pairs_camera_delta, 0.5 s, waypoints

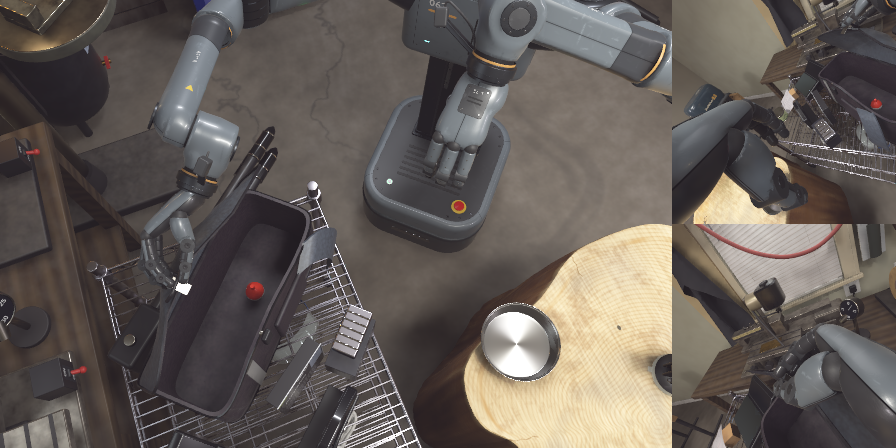R -247 82 897, 24 97 8, -97 24 5, 10, tips 17 42 122, 25 61 124, 6 77 124, -14 63 121. L 168 -110 862, 4 39 92, 43 -84 33, 66, tips 17 -5 124, 27 -88 125, 6 -88 125, -16 -88 121. Camera 1219, -3 -39 -92

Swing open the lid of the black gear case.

R: position x=-12 y=-42 z=+17 rotation rx=-5.0 ry=+10.3 rz=+0.4 grip=-10 thumb thumb_x=+3 thumb_y=+16 thumb_z=-7 index index_x=-1 index_y=-10 index_z=-4 middle middle_x=+0 middle_y=-7 middle_z=-2 ring ring_x=+0 ring_y=-1 ring_z=+0 | L: position x=-78 y=+53 z=+50 rotation rx=-0.1 ry=+8.6 rz=+13.7 grip=-1 thumb thumb_x=+0 thumb_y=-1 thumb_z=+0 index index_x=+0 index_y=+0 index_z=+0 middle middle_x=+0 middle_y=+0 middle_z=+0 ring ring_x=+0 ring_y=+0 ring_z=+0
